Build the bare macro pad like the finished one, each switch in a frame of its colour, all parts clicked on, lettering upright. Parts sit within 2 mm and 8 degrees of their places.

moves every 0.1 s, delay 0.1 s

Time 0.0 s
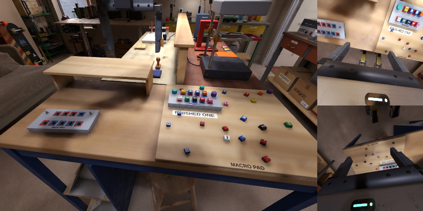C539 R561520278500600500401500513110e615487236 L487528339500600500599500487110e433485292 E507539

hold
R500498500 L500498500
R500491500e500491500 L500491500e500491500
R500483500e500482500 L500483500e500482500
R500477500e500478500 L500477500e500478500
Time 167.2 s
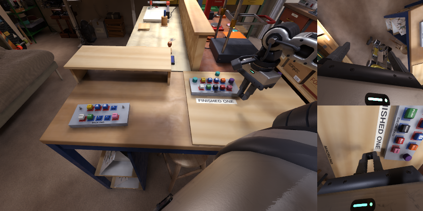C549 R579593341501600500473500596017e619542278 L397534234500600500563500578110e389511170 E466549

R436500505500503501500e483486547
R435500503500503501500
R436500502500504501500
R436500499500504501500
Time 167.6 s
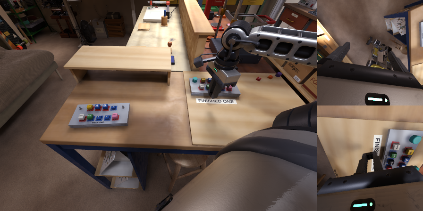C549 R551593342501600500478501598017e612535299 L397534234500600500563500578110e389511170 E466549

R436500498500503501500
R435500496500503501500
R435500494500503500500
R436500493500503500500e442483535
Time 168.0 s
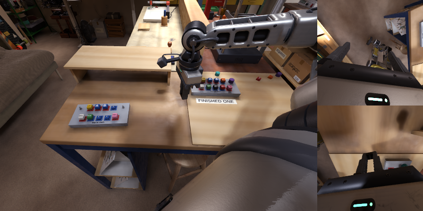C549 R523593341501600499483501599017e594525320 L397534234500600500563500578110e389511170 E466549

R436499492500504501500e441485528
R436499490500504501500e440490522
R437500488500503501500e439494516
R437501486501503501500
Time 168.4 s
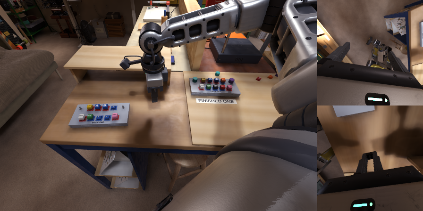C549 R495593337501600499488501599017e568519333 L397534234500600500563500578110e389511170 E466549

R437501485501503501500
R438502484500503501500
R439504484500503501500
R444506484500503500500
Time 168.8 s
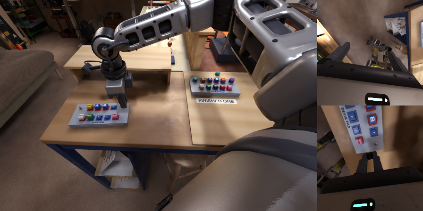C549 R468593331500600499493501600017e541519336 L397533234500600500563500578110e389511170 E466549

R451507486500502500500
R463509490500502501500
R477510494
R490507498
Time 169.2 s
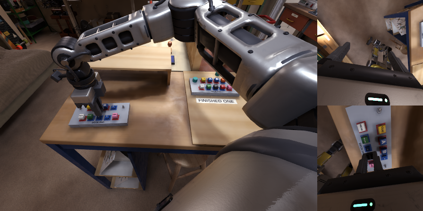C549 R449597325501600499496501600017e520523331 L397533234500600500563500578110e389511170 E466549

R497502500
hold
hold
R501503499501499500500
R501506498501498500500
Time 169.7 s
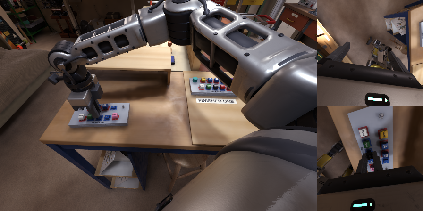C549 R448598325500600500496500600017e517524330 L397533234500600500563500578110e389511170 E466549

R501508498
R500508499e498500499
R500510500
R500511501
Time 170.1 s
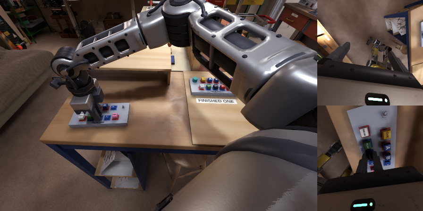C549 R448602324500600500495500600017e517525330 L397533234500600500563500578110e389511170 E466549

R500513500
R500516501
R500516501
R500515501
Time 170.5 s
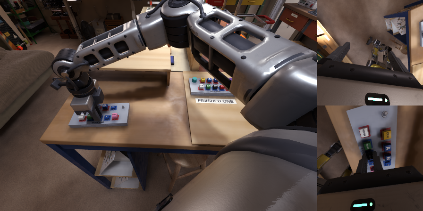C548 R447602325500600501495499600017e516526331 L397534234500600500563500578110e389511171 E466549

R500511501
R500507501
R500504501
R500502501
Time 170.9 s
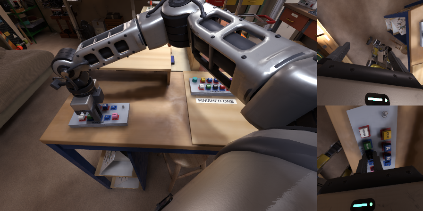C549 R448602324500600500495500600017e516525330 L397534234500600500563500578110e389511170 E466549

hold
hold
R500500501
R500499501
R500498501
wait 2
R500498501500500500510
R500498501500500500509
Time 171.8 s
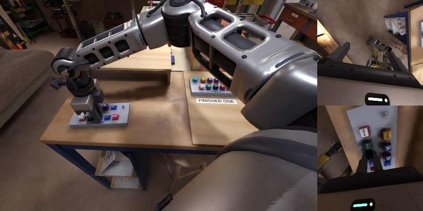C549 R448602324500600500495500600017e517525330 L397533234500600500563500578110e389511170 E466549

hold
hold
R500495499
R500484499
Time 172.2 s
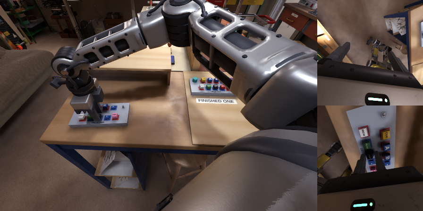C549 R448601324500600500495500600026e517525330 L397533234500600500563500578110e389511170 E466549

R507478502500500500509
R520479506500499500500
R535485512
R549492518500498500500
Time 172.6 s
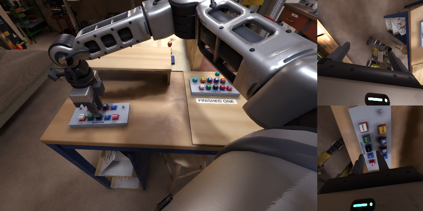C549 R452593325500600500494500600035e522520332 L397533234500600500563500578110e389511170 E466549

R558497522
R560499522500498499500
R560500522500498499500e559498501
R560501523e559499496
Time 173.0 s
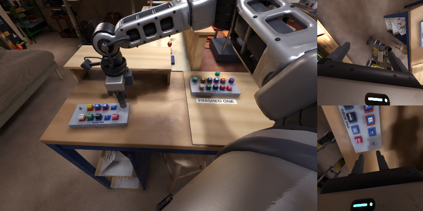C549 R475591334500600500492500600035e545518336 L397533234500600500563500578110e389511170 E466549

R560500524500499500500e557502491
R559500525500498500500e555505487
R559500525500498499500
R558500526500498499500
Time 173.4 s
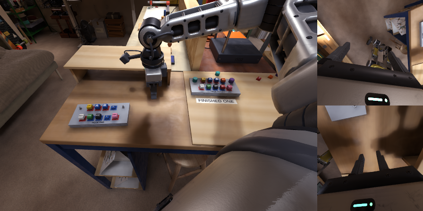C549 R501591344499600500489500599035e571519332 L397534234500600500563500578110e389511170 E466549

R558501526
R558500527500499499500
R558500527500498499500
R558500526500498500500
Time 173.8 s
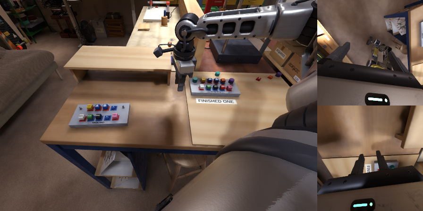C549 R526591355500600500487500599035e590524323 L397534234500600500563500578110e389512170 E466549

R559500526500498500500
R559500526
R558500526500498499500
R558500526
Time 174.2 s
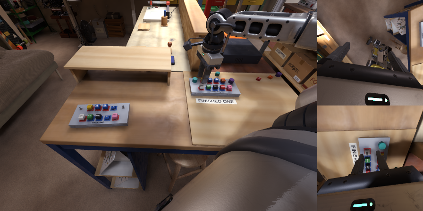C549 R552591366499600500484500599035e601528314 L397534234500600500563500578110e389512170 E466549

R556500529500498499500
R553501533
R538506538501498500500
R516514542501498500500e469492529 Le500500501
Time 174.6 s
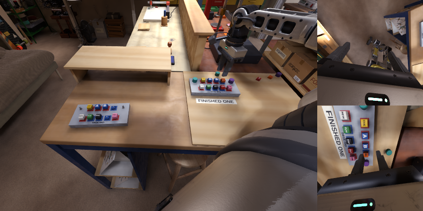C549 R577591379500600499482501598035e602529312 L397534234500600500563500578110e389512170 E466549

R499519537501498499500
R492518525
R493515511
R496507504
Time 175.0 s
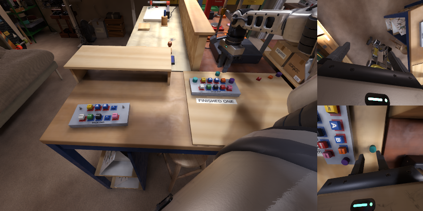C549 R580598393500600500480500598035e590528323 L397534234500600500563500578110e389511170 E466549

hold
hold
hold
R499502502
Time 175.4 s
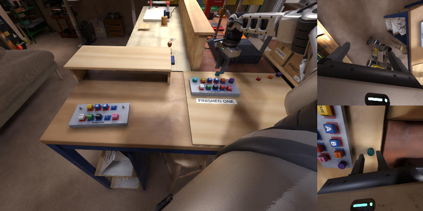C549 R579600394500600500480500598035e588528324 L397534234500600500563500578110e389511170 E466549

R498504503499500500500
R498509502
R499513500
R501512500
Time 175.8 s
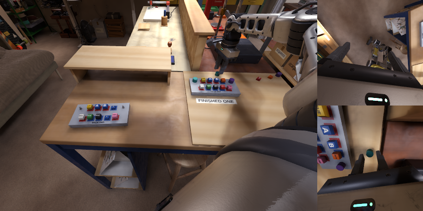C549 R579602395500600499480501598035e586529326 L397534234500600500563500578110e389511170 E466549

R501508500
R500504500
R499501500500500500473
hold
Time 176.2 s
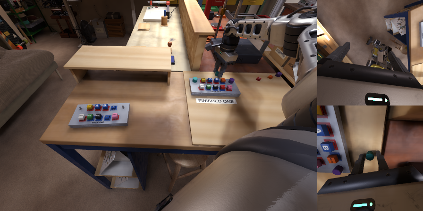C549 R579606395500600499480501598035e586531326 L397534234500600500563500578110e389511170 E466549

hold
hold
R500499500
R500491500
R502482499
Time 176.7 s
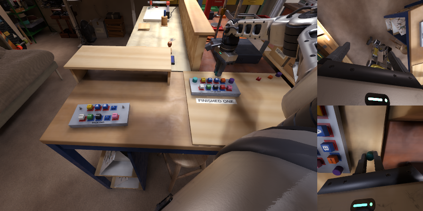C549 R579606395500600499480501598020e586530326 L397534234500600500563500578110e389511170 E466549

R512477496
R524477491
R539481484500501500500
R549485476
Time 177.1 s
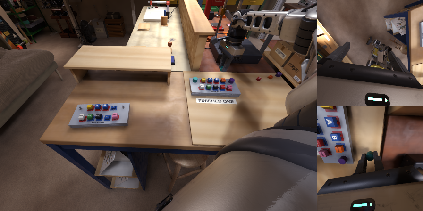C549 R584597393500600500480500598020e591528323 L397534234500600500563500578110e389511170 E466549

R544489464500502500500
R527493456
R493497459499501500500
R460499466499501500500
